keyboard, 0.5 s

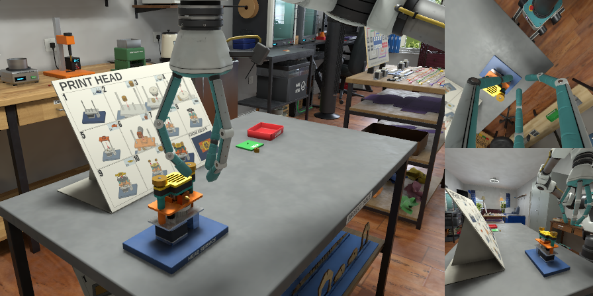R -29 232 541, 0 100 1, -42 1 -91, 32, tips 0 -22 199, 19 11 199, -19 12 199. Base. Camera 415, 0 34 94, 100 0 0

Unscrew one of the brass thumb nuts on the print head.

> w1 B 79 -44 -0.1
